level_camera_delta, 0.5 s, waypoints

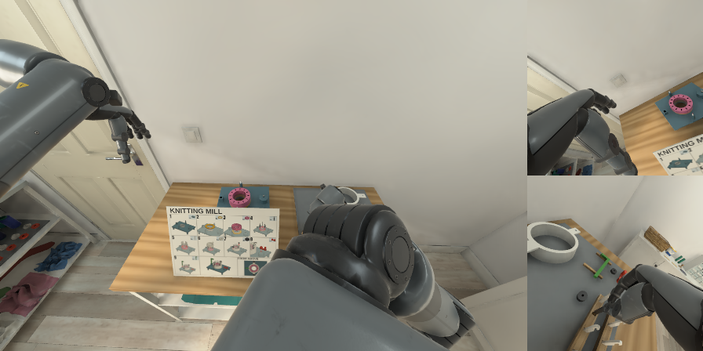R 344 668 427, 0 100 0, 100 0 -2, 0, tips 24 38 124, 24 55 123, 6 44 75, -13 41 67. L -347 257 407, -1 100 0, 15 0 -99, 96, tips 17 13 122, 29 -106 123, 6 -107 125, -18 -107 121. Base. Head -58 42. Camera 1587, 0 67 74, 100 0 0

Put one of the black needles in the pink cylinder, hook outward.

R484431507500502500500t501506498i500495498m500499501r500500500 L500500500 B500500500 E503499
